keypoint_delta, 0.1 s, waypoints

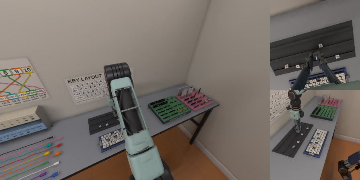R -159 663 619, 0 100 0, 90 0 43, 15. Camera 716, 0 56 83, 100 0 0

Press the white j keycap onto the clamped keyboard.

R515490465512500493490500505
